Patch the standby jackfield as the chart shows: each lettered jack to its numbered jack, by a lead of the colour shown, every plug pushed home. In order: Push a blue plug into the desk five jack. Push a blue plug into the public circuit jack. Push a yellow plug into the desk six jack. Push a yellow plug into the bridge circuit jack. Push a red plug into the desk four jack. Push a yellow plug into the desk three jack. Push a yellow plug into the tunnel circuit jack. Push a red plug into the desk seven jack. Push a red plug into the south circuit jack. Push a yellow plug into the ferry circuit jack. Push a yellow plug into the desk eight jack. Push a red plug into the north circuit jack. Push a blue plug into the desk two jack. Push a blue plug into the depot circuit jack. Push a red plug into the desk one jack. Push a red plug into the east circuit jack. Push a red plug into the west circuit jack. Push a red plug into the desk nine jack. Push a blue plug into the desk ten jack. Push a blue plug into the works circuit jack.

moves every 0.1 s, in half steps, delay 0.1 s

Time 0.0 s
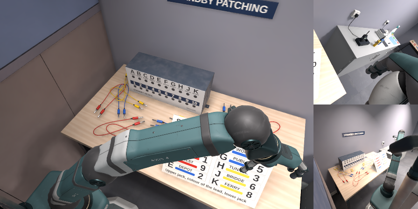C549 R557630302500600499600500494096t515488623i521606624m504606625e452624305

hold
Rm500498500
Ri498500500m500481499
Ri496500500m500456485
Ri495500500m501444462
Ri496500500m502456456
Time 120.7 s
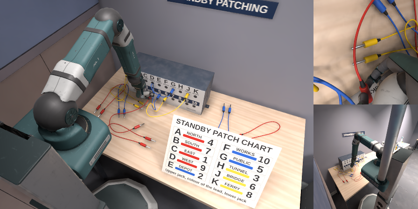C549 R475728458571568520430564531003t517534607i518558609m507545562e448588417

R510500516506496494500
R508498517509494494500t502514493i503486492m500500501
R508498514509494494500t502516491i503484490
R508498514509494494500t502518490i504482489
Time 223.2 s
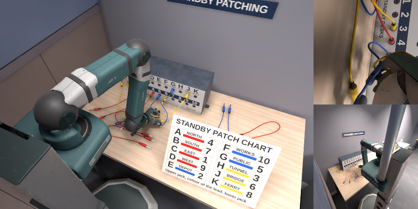C549 R489734422574567508492496600013t518528606i517568607m506544572e470611408

hold
hold
hold
hold
R489486497500498500500
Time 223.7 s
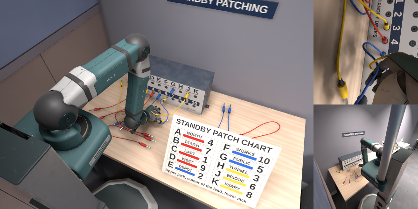C549 R489730423574567508492496600012t518528606i517566608m506544574e470607407

R476474496500494500500
R467468496500494500500
R466466495500494500500
R465464493500492500500
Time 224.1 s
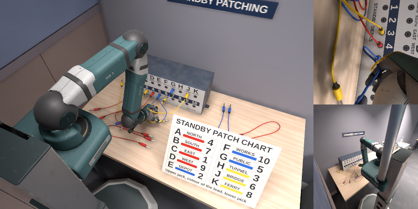C549 R485725422574567510489496599011t518529606i517566607m506544574e468604409

R465464493500492500500
R460470489500492500500i500499500
R457476483500492500500t500499500
R457484478501494499500
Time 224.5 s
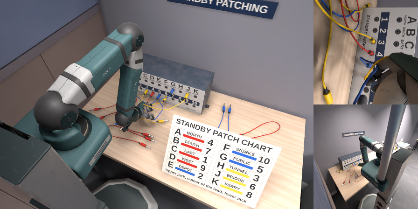C549 R478718421573567514484497599011t518529606i517566608m506544574e464598410

R460492475501494499500
R469496480
hold
R483496497t500499501i500501501
